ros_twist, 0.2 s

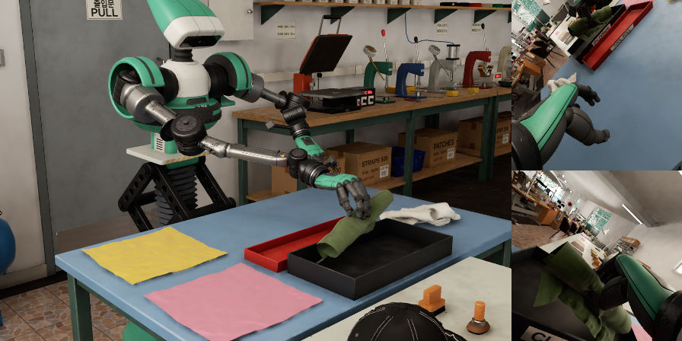R 818 -151 115, 58 -6 -81, 80 -11 58, 14, tips 15 27 124, 22 57 126, 3 56 126, -12 61 121, -28 51 109. L 438 144 84, 1 -1 -100, -92 39 -1, 60, tips 15 -9 124, 24 -84 125, 6 -84 125, -10 -40 66, -21 -39 59. Base. Camera 1519 -1347 555, -64 73 -23, 76 65 -1

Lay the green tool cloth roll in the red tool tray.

right_twist: {linear: {x: -0.001, y: -0.001, z: -0.023}, angular: {x: 0.00, y: 0.00, z: 0.00}}
right_gripper: {position: 0.001}
right_thumb: {thumb_x: 0.000, thumb_y: 0.000, thumb_z: 0.000}
right_index: {index_x: 0.000, index_y: 0.000, index_z: 0.000}
right_middle: {middle_x: 0.000, middle_y: 0.000, middle_z: 0.000}
right_ring: {ring_x: 0.000, ring_y: 0.000, ring_z: 0.000}
right_little: {little_x: 0.000, little_y: 0.000, little_z: 0.000}
left_twist: {linear: {x: 0.002, y: 0.000, z: -0.024}, angular: {x: 0.00, y: 0.00, z: 0.00}}
left_gripper: {position: 0.060}
left_thumb: {thumb_x: 0.000, thumb_y: 0.000, thumb_z: 0.000}
left_index: {index_x: 0.000, index_y: 0.000, index_z: 0.000}
left_middle: {middle_x: 0.000, middle_y: 0.000, middle_z: 0.000}
left_ring: {ring_x: 0.000, ring_y: 0.000, ring_z: 0.000}
left_little: {little_x: 0.000, little_y: 0.000, little_z: 0.000}
cmd_vel: {linear: {x: 0.000, y: 0.000}, angular: {z: 0.00}}
